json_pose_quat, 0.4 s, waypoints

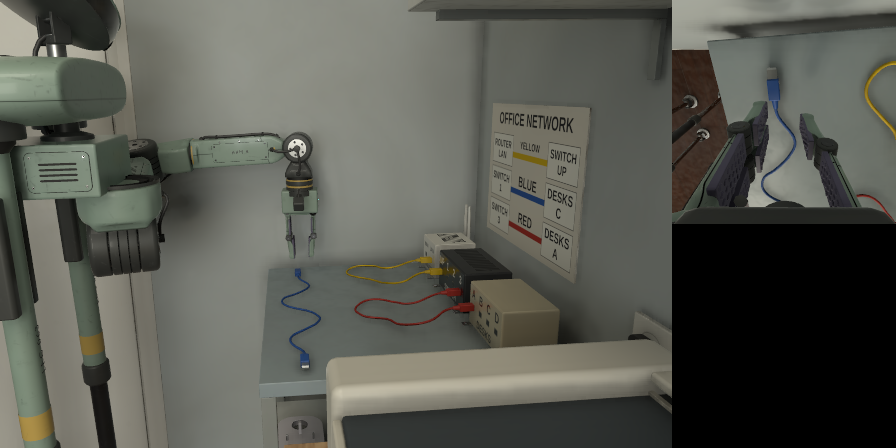R 547 333 73, 0 0 -100, 99 -11 0, 32. Base. Camera 471 -937 441, 12 96 -23, 99 -13 -2
{"arm": {"position": [0.547, 0.333, 0.073], "rotation": [0.002, 0.745, 0.667, 0.001], "gripper": 0.032}, "base": [0.000, 0.000, 0.000]}

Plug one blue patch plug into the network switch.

{"arm": {"position": [0.535, 0.346, 0.065], "rotation": [-0.002, 0.719, 0.695, -0.001]}}
